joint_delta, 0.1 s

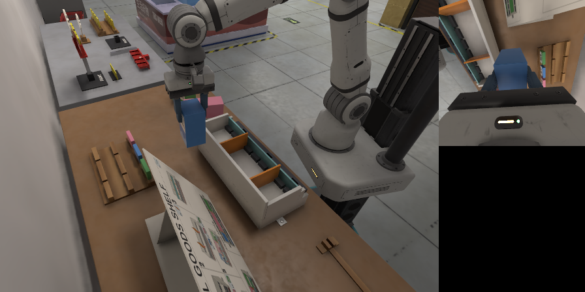R joints -7 18 90 0 71 -93, 579 67 248, 1 0 -100, 98 18 1, 55. Torso joints 433. Base. Camera 630 627 665, -16 -71 -69, -98 20 2

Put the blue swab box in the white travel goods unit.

R479476530501497701498 B500500500
